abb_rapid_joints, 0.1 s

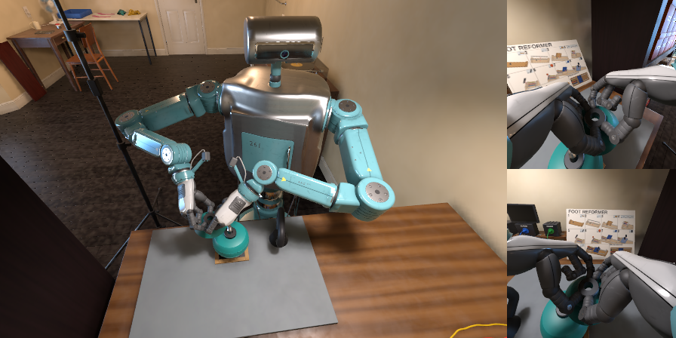R joints 74 56 -72 130 49 -51 90, 467 -85 990, -3 63 -78, 100 4 0, 20, tips 13 22 106, 17 70 107, 6 45 62. L joints 83 23 -84 118 34 -67 114, 467 -83 989, 0 -63 -77, -100 0 0, 20, tips 14 -22 107, 17 -69 107, 6 -44 63. Torso joints 283. Base. Camera 820 150 1566, -71 -21 -67, -29 96 1
T_ROB_R: MoveAbsJ [73.7,56.2,-72.5,129.5,49.2,-51.5,90.2], vmax, fine, tool0;
T_ROB_R: g_MoveTo 20.4;
T_ROB_R: Set_thumb [13.2,22.3,106.4];
T_ROB_R: Set_index [16.9,70.3,106.9];
T_ROB_R: Set_middle [6.3,45.1,62.5];
T_ROB_L: MoveAbsJ [82.6,22.7,-83.9,117.8,33.6,-66.8,114.0], vmax, fine, tool0;
T_ROB_L: g_MoveTo 20.1;
T_ROB_L: Set_thumb [14.2,-21.8,107.3];
T_ROB_L: Set_index [17.0,-69.4,107.0];
T_ROB_L: Set_middle [6.5,-44.3,62.9];
Set_torso [282.9];
Set_base [0.0,0.0,0.0];

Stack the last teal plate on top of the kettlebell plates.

T_ROB_R: MoveAbsJ [73.6,48.0,-73.0,131.2,43.1,-57.9,96.9], vmax, fine, tool0;
T_ROB_R: g_MoveTo 5.0;
T_ROB_R: Set_thumb [17.5,35.0,101.9];
T_ROB_R: Set_index [19.8,54.5,100.8];
T_ROB_R: Set_middle [6.3,45.1,62.4];
T_ROB_L: MoveAbsJ [83.0,28.6,-84.2,123.9,34.7,-65.6,113.6], vmax, fine, tool0;
T_ROB_L: g_MoveTo 4.8;
T_ROB_L: Set_thumb [18.6,-38.1,100.6];
T_ROB_L: Set_index [19.9,-53.6,100.5];
T_ROB_L: Set_middle [6.5,-44.4,62.8];
